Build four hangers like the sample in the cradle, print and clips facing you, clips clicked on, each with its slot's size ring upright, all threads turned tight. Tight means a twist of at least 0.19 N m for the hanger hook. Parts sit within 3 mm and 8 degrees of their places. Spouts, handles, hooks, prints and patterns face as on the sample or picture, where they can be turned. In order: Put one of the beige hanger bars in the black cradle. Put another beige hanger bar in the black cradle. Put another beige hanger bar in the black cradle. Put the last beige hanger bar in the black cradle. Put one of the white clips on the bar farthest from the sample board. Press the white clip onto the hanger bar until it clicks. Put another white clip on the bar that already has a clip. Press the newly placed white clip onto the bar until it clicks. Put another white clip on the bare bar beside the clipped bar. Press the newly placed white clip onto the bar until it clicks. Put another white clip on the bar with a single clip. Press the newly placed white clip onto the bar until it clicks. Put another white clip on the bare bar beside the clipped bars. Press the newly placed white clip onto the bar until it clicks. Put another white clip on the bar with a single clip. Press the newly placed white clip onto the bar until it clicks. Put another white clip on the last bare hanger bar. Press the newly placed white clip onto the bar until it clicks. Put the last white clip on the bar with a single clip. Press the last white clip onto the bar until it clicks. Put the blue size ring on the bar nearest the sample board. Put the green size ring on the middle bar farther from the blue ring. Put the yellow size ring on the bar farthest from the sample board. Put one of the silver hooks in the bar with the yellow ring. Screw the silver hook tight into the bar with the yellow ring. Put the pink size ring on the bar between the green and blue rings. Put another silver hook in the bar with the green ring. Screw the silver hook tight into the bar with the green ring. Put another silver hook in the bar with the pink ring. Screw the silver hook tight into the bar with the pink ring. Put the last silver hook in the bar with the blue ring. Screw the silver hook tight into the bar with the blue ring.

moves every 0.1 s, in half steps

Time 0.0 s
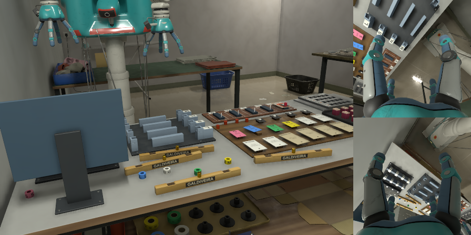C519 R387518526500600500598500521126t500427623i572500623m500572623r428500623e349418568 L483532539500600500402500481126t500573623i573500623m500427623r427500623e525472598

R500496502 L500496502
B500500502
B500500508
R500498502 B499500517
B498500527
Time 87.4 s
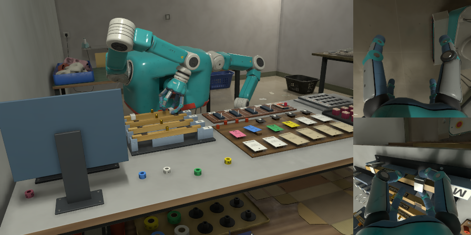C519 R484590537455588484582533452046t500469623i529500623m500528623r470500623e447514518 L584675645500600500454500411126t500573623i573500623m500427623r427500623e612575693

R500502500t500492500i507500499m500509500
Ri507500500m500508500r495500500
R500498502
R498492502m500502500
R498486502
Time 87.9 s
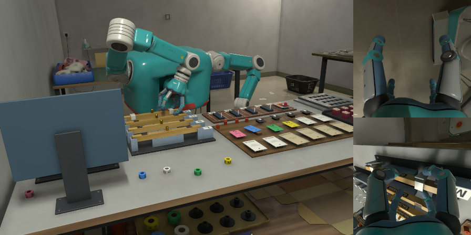C519 R484590537455588484581533452060t500463623i536500623m500537623r464500623e447514518 L584675645500600500454500411126t500573623i573500623m500427623r427500623e612575693

R500472502
R500464500500500498500
R500468492501500494500
R497480481504500489500
R497490473508500479500
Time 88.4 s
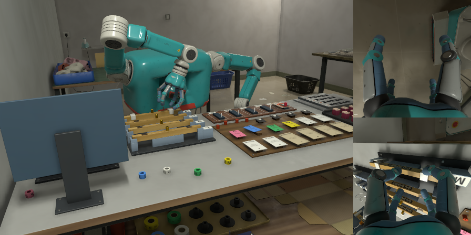C519 R484583534461591486583529453060t500463623i536500623m500537623r463500623e442511518 L584675645500600500454500411126t500573623i573500623m500427623r427500623e612575693

R497498473511500474500e434506486
R497506475508500477500
R497512481505500487500
R500522490
R500526498500500498500
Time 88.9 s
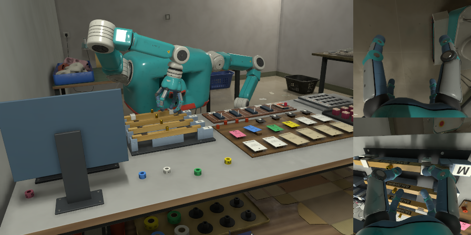C519 R484587530474596491587519454060t500463623i535500621m500537623r463500623e431514515 L584675645500600500454500411126t500573623i573500623m500427623r427500623e612575693

R500528500i501500501
R499532496i504500503
R497528493i506500505
Ri509500507
Ri511500508
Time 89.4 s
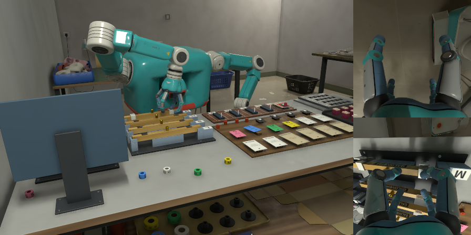C519 R485588531476597493588519455060t500463623i530500617m500537623r463500623e431516514 L584675646500600500454500411126t500573623i573500623m500427623r427500623e612575693

Ri513500509
R496518489i515500509
R496498487i517500509
R494478489i518500508
R490456490i517500505
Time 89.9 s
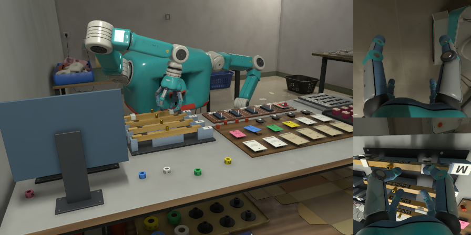C519 R484585529475596492587519455060t500463623i542500627m500537623r463500623e430515514 L584675645500600500454500411126t500573623i573500623m500427623r427500623e612575693

R476442489495500503500
R444452473497500506500i495500497e441480513
R413474455497500507500i490500496
R395490444497500507500i491500497
R387498440497500507500i496500498
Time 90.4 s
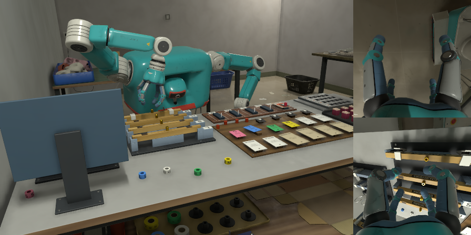C519 R464577518470595490586522454060t500463623i538500624m500537623r463500623e412513517 L584675645500600500454500411126t500573623i573500623m500427623r427500623e612575693

R387500438499500508500
R387500440498500510500
R385500440496500509500e408528534
R387500440496500509500e415526539
R389500441497500507500
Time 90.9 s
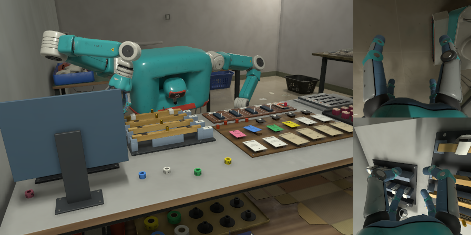C519 R434577502463592488584527454060t500463623i537500623m500537623r463500623e385521525 L584675645500600500454500411126t500573623i573500623m500427623r427500623e612575693

R389500439497500507500
R387500438496500509500
R389500441496500509500
R393502443497500507500
R406506448497500507500
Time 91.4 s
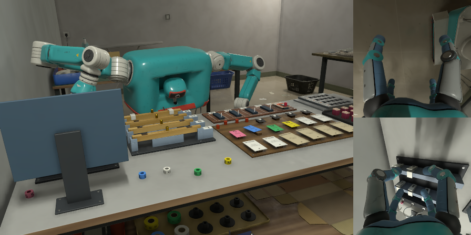C519 R404578485457589486582532453060t500463623i537500623m500537623r463500623e369530535 L584675645500600500454500411126t500573623i573500623m500427623r427500623e612575693

R428516460
R454522475
R478520490500500502500
R494512497
hold
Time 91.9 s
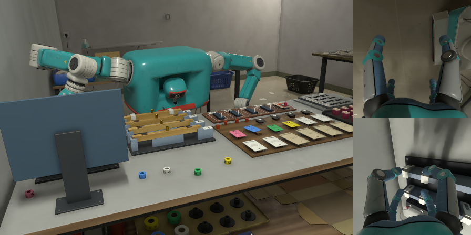C519 R396582481455588485582533453060t500463623i537500623m500537623r463500623e366532538 L584675645500600500454500411126t500573623i573500623m500427623r427500623e612575693

hold
hold
R502516500
R502532500
R502534500
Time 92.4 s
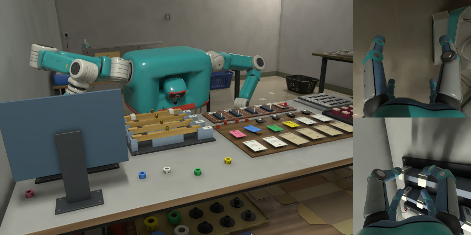C519 R396586481455588485581533453060t500463623i537500623m500537623r463500623e367532537 L584675645500600500454500411126t500573623i573500623m500427623r427500623e612575693

R502526502t500504500i496500500m500497500r504500500
R500514502t500505500i490500500m500490500r505500500
R500506500t500505500i495500500
Rt500505500i495500500m500496500r505500500
Rt500505500i497500500m500497500r505500500
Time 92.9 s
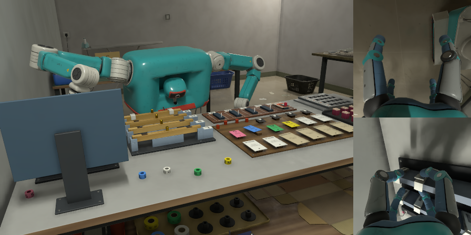C519 R397591480455588485582533453046t500469623i531500623m500529623r468500623e367533537 L584675645500600500454500411126t500573623i573500623m500427623r427500623e612575693

Rt500501500i499500500m500500501r501500500
Rt500506498i489500497m500489497r509500497
R498494502t500513494i479500491m500478491r520500492
R498480502t500517493i474500488m500474488r524500489
R500462502t500495502i500500501m500501501r494500503
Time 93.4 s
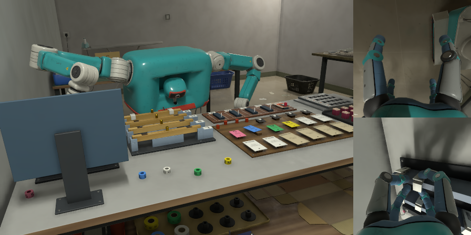C519 R396589481455588485582533453029t500483618i526500622m500526622r487500617e367532537 L584675645500600500454500411126t500573623i573500623m500427623r427500623e612575693

R500442500i502500502m500502501
R502430500
R509428506
R520434512
R552458528i498500499
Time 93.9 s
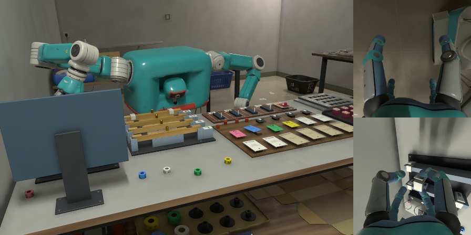C519 R400571482456588485582533452043t500473623i529500624m500529624r473500623e367531537 L584675645500600500454500411126t500573623i573500623m500427623r427500623e612575693

R584484542m500498500e529476475
R602502552500500500500e541470467
R607508557i498500499
R607514559i497500499m500497499
R609514559
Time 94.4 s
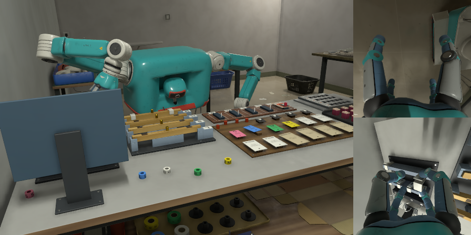C519 R427573497455588485582533453043t500473623i528500623m500528624r473500623e380524528 L584675645500600500454500411126t500573623i573500623m500427623r427500623e612575693

R611512559e586466455
R605514556m500497499e595468459
R591524546e588482464
R571536532m500497499e575496469
R542538516i497500499e549504479
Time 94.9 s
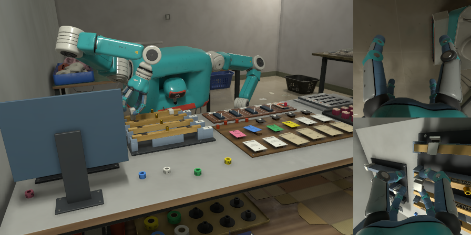C519 R451580509455588485582533453042t500473623i528500623m500528623r473500623e403518517 L584675645500600500454500411126t500573623i573500623m500427623r427500623e612575693

R516532503m500497499
R502520498i496500499
R500508498m500496499
hold
hold
hold
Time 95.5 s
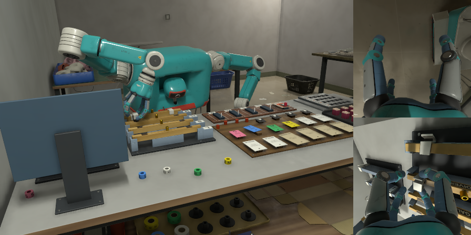C519 R452584508456588485582533453042t500473623i528500623m500528623r473500623e405519515 L584675645500600500454500411126t500573623i573500623m500427623r427500623e612575694

R500504498500500502500
R503512494499502504500
R503518496
R500518500498500502500
R498516502i496500500m500496499
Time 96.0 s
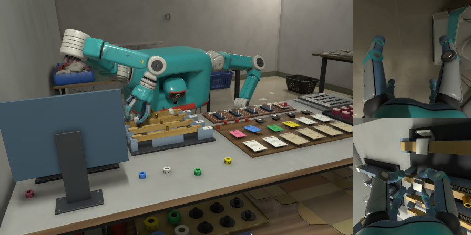C519 R453588508454587484581534452042t500473623i528500623m500528623r473500623e408521514 L584675645500600500454500411126t500573623i573500623m500427623r427500623e612575694

R498514502500500500500t500495500i501500500m500501499r495500500
R500508502t500491500i507500500m500507499r490500500
R500504502i508500499m500508499
Ri507500499m500508500
Ri504500500m500504501
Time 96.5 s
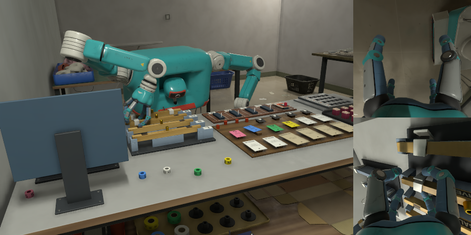C519 R453591508454587485581534452059t500464623i536500623m500536622r464500623e408522513 L584675645500600500454500411126t500573623i573500623m500427623r427500623e612575694

R500492502
R500486502
R500474502
R498464500
R498468491501500496500
